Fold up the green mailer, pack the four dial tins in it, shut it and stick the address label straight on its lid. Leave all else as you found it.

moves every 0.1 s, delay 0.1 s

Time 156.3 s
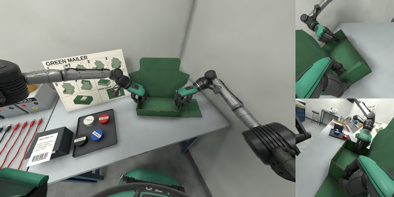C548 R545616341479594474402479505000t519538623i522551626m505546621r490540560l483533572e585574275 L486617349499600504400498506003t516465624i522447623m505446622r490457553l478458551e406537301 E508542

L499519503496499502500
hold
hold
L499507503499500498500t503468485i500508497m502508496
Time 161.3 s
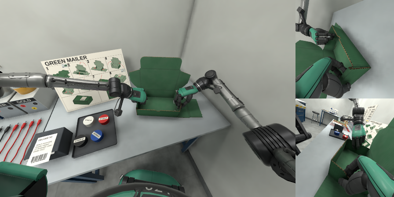C548 R545616340478594474402479505000t520538623i522552626m505546621r490540560l484533572e585574273 L486614346489588547401488498011t515468624i525441624m502441624r490458559l478460554e399531294 E508542

L501505507500499506500t501494498i499502499m502500500
L501505504501498504500t502480493i498511497m500508497r500500498l500499499
Lt504467484i497518493m499515493r500500497l501500497
L501504502500500501500t505464481i497518492m499516492
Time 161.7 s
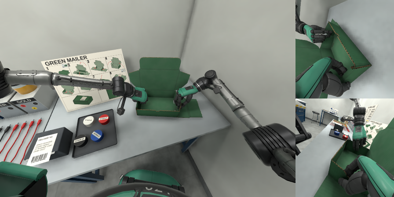C548 R545616340478594474402479505000t520539623i522552626m505546621r490540560l483533572e585574273 L485616348481586547402481496009t515464624i523440625m506440624r490460566l479461559e402531297 E508542

Li497517493m499514493r500500497l501500497
L501503501t505466481i498516493r500500497
Ll500500498
L500503502r500500497l500500498
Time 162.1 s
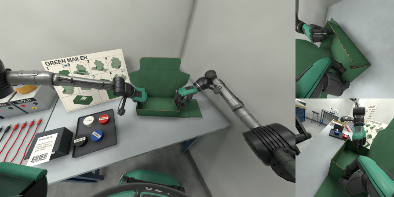C548 R545616340479594474402479505000t520539623i522552626m505546621r490540560l483533572e586574273 L485616348481586548402480496004t515462623i522443624m507442623r490460562l479461556e402531297 E508542

L500503501499501498500
L499503501499502497500r500499497l500499498
L499503501499503496500
L499503501499503495500
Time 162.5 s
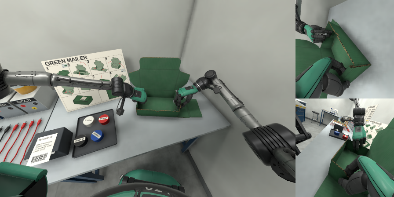C548 R545616340478594474402479505000t520539623i522552626m505546621r490540560l483533572e586574273 L485616348484587548401483497003t515461623i524443624m507442623r490460559l479461553e401531296 E508542

L498503501499504494500r499499498l500499499
L498503501499504494500
L499503501499504494500
L499503501499503494500t504468483m498515493r500498499l500499499
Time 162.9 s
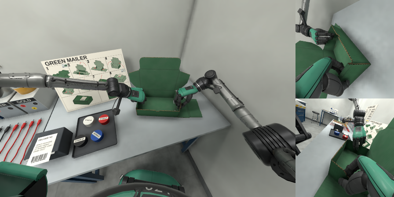C548 R545616340478594474402479505000t520539623i522552626m505546621r490540560l483533572e586574273 L485616348494588548400492503003t515460623i524442624m508442623r490459557l478459552e398531294 E508542

L499502501498503494500e494504495
L498502501498504494500
L498502500499504494500
L499502500500503495500
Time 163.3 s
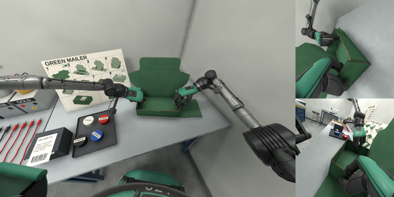C548 R545616340478594474402479505000t520539623i522552626m505546621r490540560l483533572e586574273 L484615348504589546400501508003t516460623i525442624m509442624r490457556l478458551e396532292 E508542

L499502501500502497500i496518492m496516491
L500502501499501498500
L500502501
hold
